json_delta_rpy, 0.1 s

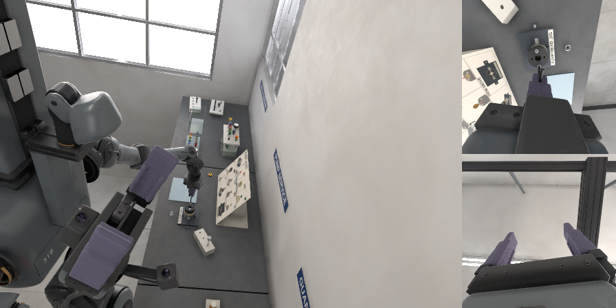R 411 -249 1189, 38 0 92, 3 100 -2, 94. L 293 696 180, 0 0 -100, -99 17 0, 4. Base. Camera 487 -424 1398, -2 79 -62, 97 16 17

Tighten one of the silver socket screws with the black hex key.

{"left": {"position": {"x": 0.0, "y": -0.4, "z": 0.8}, "rotation": {"roll": 0.0, "pitch": 0.0, "yaw": 10.8}, "grip": 0.00}}
